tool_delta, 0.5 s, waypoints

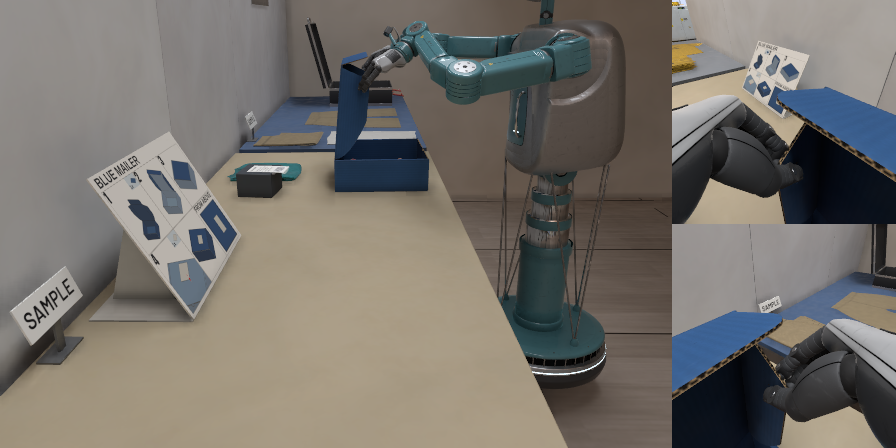R 90 188 1981, -63 76 -16, -28 -4 96, 0, tips 19 41 123, 22 57 125, 5 52 123. L 76 188 1716, -62 76 21, 37 4 93, 0, tips 17 -41 124, 18 -56 125, 4 -52 123. Base. Camera 503, -1 34 94, 100 2 0

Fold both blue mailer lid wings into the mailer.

R467486497501514488500t496516493i498485494m499500500 L466512497498515511500t496482493i502516494m500502499 B500500500
